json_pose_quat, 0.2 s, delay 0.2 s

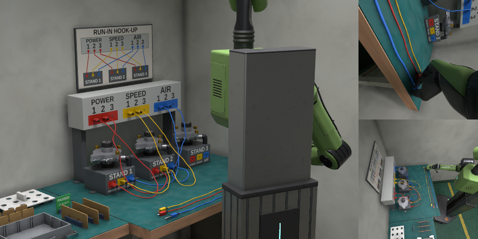R 455 -404 14, 26 -61 -75, 92 39 0, 0, tips 15 35 124, 16 58 125, 6 44 69, -10 41 61. Base. Camera -1448 896 733, 89 -40 -21, -41 -91 -1
{"arm": {"position": [0.455, -0.404, 0.014], "rotation": [0.298, 0.516, 0.779, -0.195], "gripper": 0.000, "thumb": [0.015, 0.035, 0.124], "index": [0.016, 0.058, 0.125], "middle": [0.006, 0.044, 0.069], "ring": [-0.010, 0.041, 0.061]}, "base": [0.000, 0.000, 0.000]}

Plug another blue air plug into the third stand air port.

{"arm": {"position": [0.453, -0.397, 0.050], "rotation": [0.305, 0.510, 0.779, -0.201], "thumb": [0.016, 0.048, 0.120], "index": [0.018, 0.046, 0.121], "middle": [0.006, 0.043, 0.066], "ring": [-0.010, 0.042, 0.057]}}
